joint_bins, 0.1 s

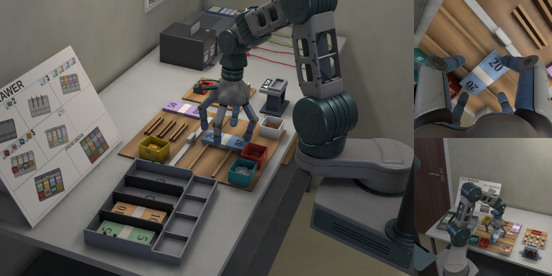R joints -35 52 15 121 -7 47 63, 507 29 56, -2 9 -100, 24 -97 -9, 107, tips 0 -63 158, 63 0 157, 0 63 157, -63 0 158. Torso joints 538. Camera -261 1213 909, 49 -69 -53, -80 -60 4

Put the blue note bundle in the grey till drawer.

128 128 130 129 128 126 128 171 128 128 128 128 128 128 128 128 128 128 128 128 128
